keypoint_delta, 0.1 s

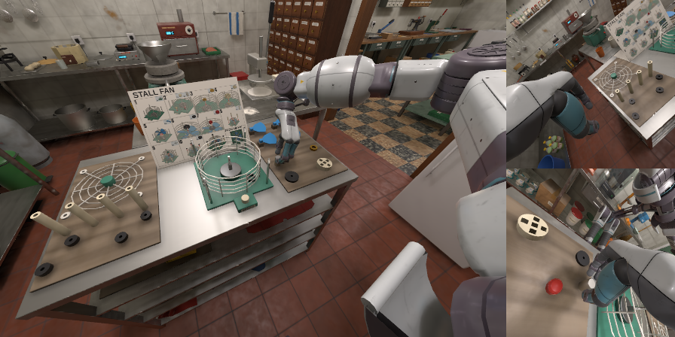R 109 438 520, -26 97 -4, 17 0 -99, 34, tips 22 31 153, 29 85 155, 6 85 155. L -620 213 68, 0 100 1, 19 1 -98, 18, tips 21 -31 153, 23 -84 155, 9 -54 93. Base. Head -33 45. Camera 496, 0 70 71, 100 0 0

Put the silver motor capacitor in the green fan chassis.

R499507500501500496499500504t500502500i500497500m500498500 L500500500500500495499500504t500500500i500500500m500500500 B500500500
